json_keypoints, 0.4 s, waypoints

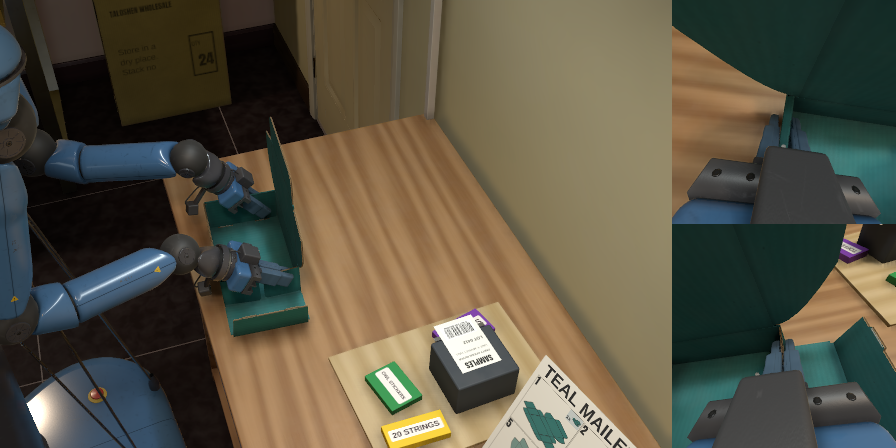R 492 -198 53, 84 -14 -52, -16 -99 0, 6. L 532 30 34, 61 -5 -79, -19 -98 -8, 17. Base. Camera 105 -1341 1331, 29 66 -69, 91 -42 -2
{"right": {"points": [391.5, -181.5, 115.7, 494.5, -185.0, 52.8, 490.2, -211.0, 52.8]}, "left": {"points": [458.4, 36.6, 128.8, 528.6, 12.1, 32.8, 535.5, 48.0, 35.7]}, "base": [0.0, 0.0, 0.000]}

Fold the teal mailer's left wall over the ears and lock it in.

{"right": {"points": [395.6, -183.0, 110.0, 497.8, -187.0, 46.0, 493.9, -211.4, 46.0]}, "left": {"points": [458.9, 38.0, 104.5, 529.9, 16.3, 9.0, 535.8, 47.5, 11.5]}, "base": [-0.6, -0.1, 0.001]}
